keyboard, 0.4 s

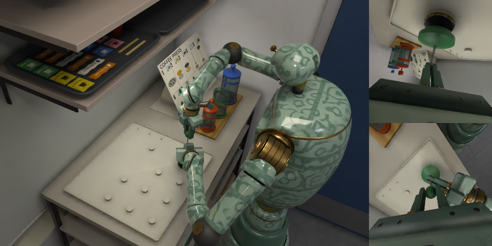R 80 964 1021, 0 100 1, 57 1 -82, 25. L 78 1049 1023, -8 47 88, -100 0 -9, 5. Base. Camera 1165, 4 66 75, 100 -6 0

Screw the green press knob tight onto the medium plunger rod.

R> d1 e48 x6 L> x3
